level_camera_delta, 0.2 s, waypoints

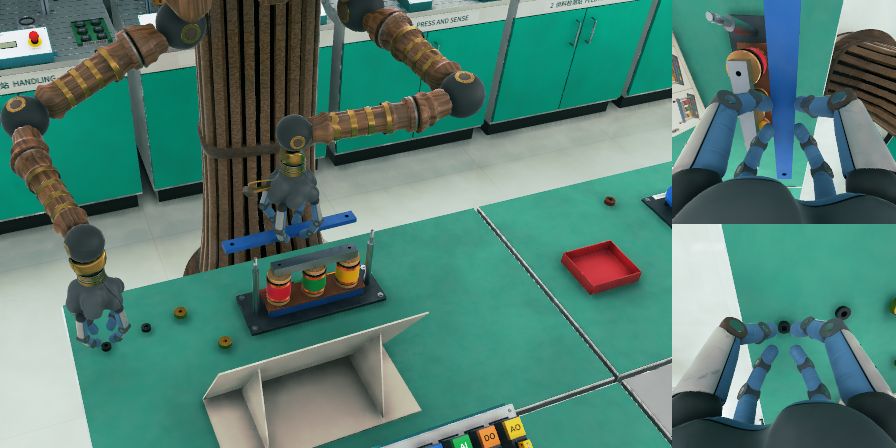R -465 1420 1222, 0 100 0, 92 0 -38, 33, tips 0 -26 179, 27 0 179, 0 27 179, -26 0 179. L -39 1276 1454, -1 100 0, -93 -1 36, 46, tips 0 32 178, 33 -1 178, 1 -33 178, -32 1 178. Base. Camera 1478, 4 65 76, 100 -6 0

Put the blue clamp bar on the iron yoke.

R500501500500500500501t500499500i500500500m500500500r500500500 L530474476500501500485t500484492i476503488m498524488r523497488 B500500500
